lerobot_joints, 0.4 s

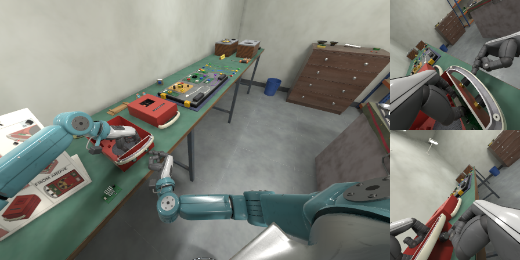R joints 31 12 -64 97 116 74 -2, 560 -39 44, 89 45 0, 45 -89 -7, 0, tips 22 45 81, 17 48 124, 6 44 75. L joints 83 17 -69 67 82 -61 -27, 620 21 50, 1 0 -100, -37 93 0, 9, tips 16 -29 124, 15 -63 124, 6 -45 62. Torso joints 205. Base. Head -29 43. Camera 182 -39 483, 64 -35 -68, -48 -88 0
{"right_j1.pos": 31.3, "right_j2.pos": 12.2, "right_j3.pos": -63.5, "right_j4.pos": 96.9, "right_j5.pos": 115.7, "right_j6.pos": 74.2, "right_j7.pos": -2.0, "right_grip.pos": 0, "right_thumb_x.pos": 21.6, "right_thumb_y.pos": 44.7, "right_thumb_z.pos": 80.9, "right_index_x.pos": 17.1, "right_index_y.pos": 48.4, "right_index_z.pos": 124.4, "right_middle_x.pos": 5.7, "right_middle_y.pos": 43.8, "right_middle_z.pos": 74.6, "left_j1.pos": 82.7, "left_j2.pos": 16.7, "left_j3.pos": -69.1, "left_j4.pos": 66.6, "left_j5.pos": 81.7, "left_j6.pos": -61.4, "left_j7.pos": -26.6, "left_grip.pos": 10, "left_thumb_x.pos": 15.8, "left_thumb_y.pos": -29.5, "left_thumb_z.pos": 123.7, "left_index_x.pos": 15.3, "left_index_y.pos": -63.1, "left_index_z.pos": 124.2, "left_middle_x.pos": 6.5, "left_middle_y.pos": -44.7, "left_middle_z.pos": 62.2, "t1.pos": 204.7, "forward.pos": 0.0, "left.pos": 0.0, "turn_left.pos": 0.0, "pan.pos": -28.6, "tilt.pos": 43.0}

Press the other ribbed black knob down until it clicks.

{"right_j1.pos": 32.6, "right_j2.pos": 10.7, "right_j3.pos": -62.9, "right_j4.pos": 94.5, "right_j5.pos": 116.4, "right_j6.pos": 73.3, "right_j7.pos": -1.9, "right_grip.pos": 0, "right_thumb_x.pos": 21.5, "right_thumb_y.pos": 44.6, "right_thumb_z.pos": 80.8, "right_index_x.pos": 16.8, "right_index_y.pos": 48.5, "right_index_z.pos": 124.3, "right_middle_x.pos": 5.7, "right_middle_y.pos": 43.8, "right_middle_z.pos": 74.5, "left_j1.pos": 81.0, "left_j2.pos": 16.3, "left_j3.pos": -69.6, "left_j4.pos": 65.3, "left_j5.pos": 81.6, "left_j6.pos": -60.0, "left_j7.pos": -28.2, "left_grip.pos": 0, "left_thumb_x.pos": 21.5, "left_thumb_y.pos": -74.8, "left_thumb_z.pos": 99.0, "left_index_x.pos": 24.3, "left_index_y.pos": -22.2, "left_index_z.pos": 99.4, "left_middle_x.pos": 6.5, "left_middle_y.pos": -44.8, "left_middle_z.pos": 62.2, "t1.pos": 203.6, "forward.pos": 0.0, "left.pos": 0.1, "turn_left.pos": 0.0, "pan.pos": -28.6, "tilt.pos": 43.0}
